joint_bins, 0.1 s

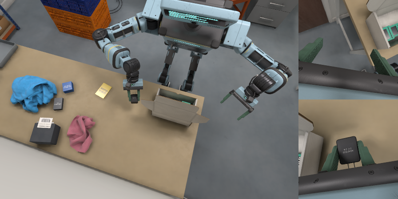R joints 112 54 -72 119 -116 75 44, 569 -207 867, 53 21 -82, 35 -94 -1, 41. L joints 86 69 -24 121 -92 87 9, 502 326 951, 46 -32 -83, -57 -82 0, 110. Torso joints 287. Base. Camera 958 1 1848, -38 -11 -92, -30 95 1

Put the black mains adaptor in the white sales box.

130 113 127 134 120 145 154 73 128 128 128 128 128 128 128 255 128 128 128 128
